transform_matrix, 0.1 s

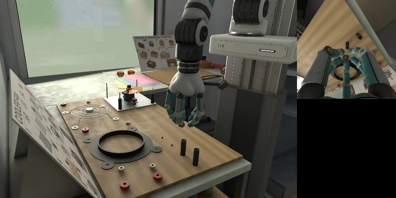R 541 63 950, -1 0 -100, 93 -36 -1, 28, tips 0 -22 147, 21 -7 147, 12 17 146, -13 18 147, -21 -7 146. Base. Camera 1072 445 1243, -66 -67 -33, -71 70 1
matrix: 0.359 0.933 -0.007 0.541 0.933 -0.359 -0.004 0.063 -0.006 -0.005 -1.000 0.950; gripper: 0.028; thumb: 0.000 -0.022 0.147; index: 0.021 -0.007 0.147; middle: 0.012 0.017 0.146; ring: -0.013 0.018 0.147; little: -0.021 -0.007 0.146
base: 0.000 0.000 0.000

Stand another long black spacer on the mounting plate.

matrix: 0.364 0.931 -0.004 0.543 0.931 -0.364 0.001 0.067 -0.001 -0.004 -1.000 0.942; index: 0.021 -0.008 0.147; middle: 0.013 0.017 0.146; ring: -0.014 0.019 0.147
